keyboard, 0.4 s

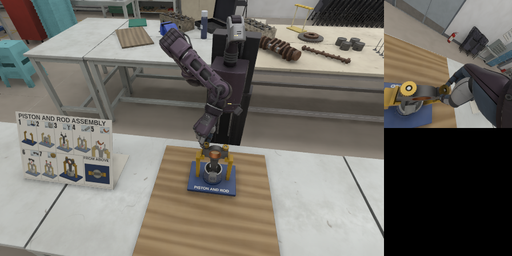R 49 559 521, 2 100 0, -66 1 -76, 9, tips 12 24 104, 13 55 105, 6 37 54, -8 34 49, -18 33 44. Base. Camera 789, 0 68 74, 100 0 0

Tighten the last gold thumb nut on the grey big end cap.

> e16 z2 thumb -4 -13 3 index -2 13 3 little 0 0 1
